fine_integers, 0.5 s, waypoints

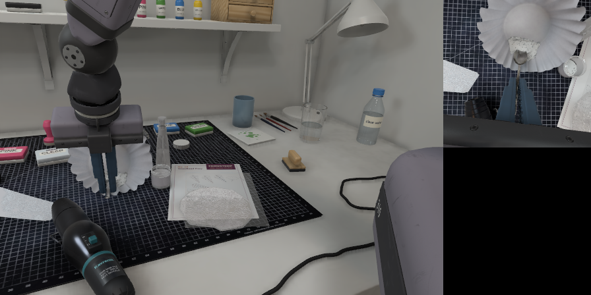R 574 -195 48, 21 -26 -94, -78 -62 0, 6. Camera 209 214 356, 30 -87 -40, -93 -35 5
57408,-19547,4778,26651,-12913,4550,606

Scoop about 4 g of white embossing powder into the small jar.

57179,-19405,3578,25193,-12272,7182,0
